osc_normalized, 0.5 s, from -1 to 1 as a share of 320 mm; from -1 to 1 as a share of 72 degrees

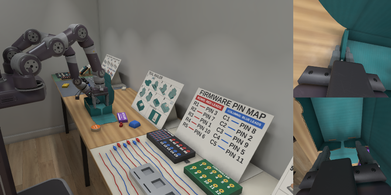R 466 -100 875, 1 0 -100, 99 -14 0, 76. L 535 101 828, 60 -12 -79, -20 -98 0, 16. Base. Camera -109 -1305 1396, 59 73 -34, 78 -62 1

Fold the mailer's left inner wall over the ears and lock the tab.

[-0.001, -0.001, 0.001, 0.000, 0.000, 0.000, -0.63, -0.003, 0.001, -0.021, -0.001, -0.001, 0.002, 0.75, 0.000, 0.000, 0.000]
